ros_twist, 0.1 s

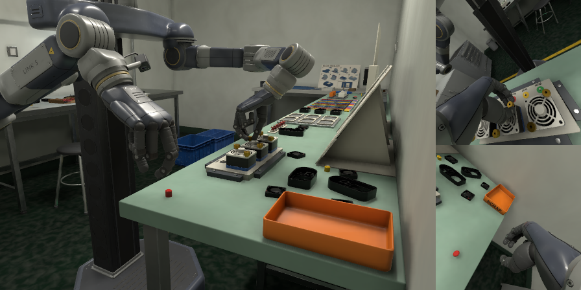R 452 -415 100, -1 0 -100, 100 0 -1, 24, tips 15 28 125, 24 66 126, 7 66 126, -10 40 66, -21 39 59. L 464 -5 69, 0 -1 -100, 98 22 0, 6, tips 15 -36 124, 24 -58 125, 6 -57 124, -10 -43 56, -22 -42 51. Base. Camera 774 -791 267, -45 85 -26, 88 47 0

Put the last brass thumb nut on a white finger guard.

right_twist: {linear: {x: 0.000, y: 0.000, z: 0.000}, angular: {x: 0.00, y: 0.00, z: 0.00}}
right_gripper: {position: 0.024}
right_thumb: {thumb_x: 0.000, thumb_y: 0.000, thumb_z: 0.000}
right_index: {index_x: 0.000, index_y: 0.000, index_z: 0.000}
right_middle: {middle_x: 0.000, middle_y: 0.000, middle_z: 0.000}
right_ring: {ring_x: 0.000, ring_y: 0.000, ring_z: 0.000}
right_little: {little_x: 0.000, little_y: 0.000, little_z: 0.000}
left_twist: {linear: {x: -0.003, y: -0.003, z: 0.002}, angular: {x: 0.01, y: -0.01, z: -0.04}}
left_gripper: {position: 0.000}
left_thumb: {thumb_x: 0.005, thumb_y: 0.050, thumb_z: 0.015}
left_index: {index_x: 0.005, index_y: -0.026, index_z: 0.005}
left_middle: {middle_x: 0.000, middle_y: -0.020, middle_z: 0.005}
left_ring: {ring_x: 0.000, ring_y: 0.000, ring_z: 0.000}
left_little: {little_x: 0.000, little_y: 0.000, little_z: 0.000}
cmd_vel: {linear: {x: 0.000, y: 0.000}, angular: {z: 0.00}}
